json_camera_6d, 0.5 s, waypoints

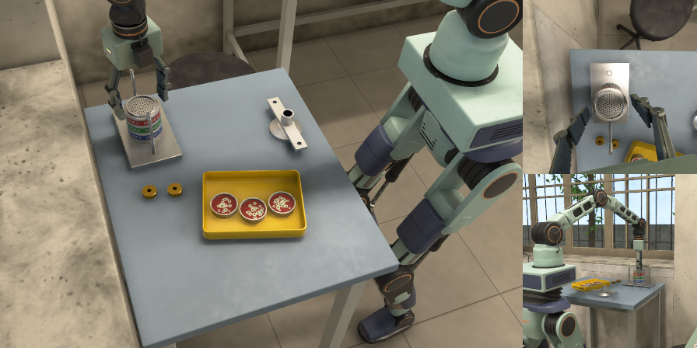R -249 -151 1164, -6 63 78, 80 -44 41, 89. Base. Camera 929, 5 -63 -78
{"arm": {"position": [-0.249, -0.151, 1.164], "rotation": [-0.598, -0.644, 0.477, 0.799, -0.437, 0.412], "gripper": 0.089}, "base": [0.000, 0.000, 0.000]}

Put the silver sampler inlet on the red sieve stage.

{"arm": {"position": [-0.179, -0.182, 1.136], "rotation": [-0.598, -0.645, 0.475, 0.799, -0.435, 0.415], "gripper": 0.049}, "base": [0.000, 0.000, 0.000]}
